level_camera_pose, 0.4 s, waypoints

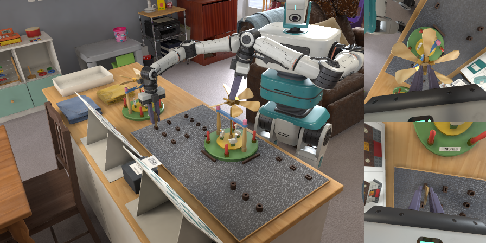R -201 822 1384, 0 100 0, 83 0 55, 22. L 169 610 1190, -24 97 10, -17 6 -98, 15. Base. Camera 889, -4 52 85, 100 7 0
R450706596500600500583500555022 L542653547476597510483506402015 B500500500

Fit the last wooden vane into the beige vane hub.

R450704596500600500583500555000 L542653547476597510483506402000
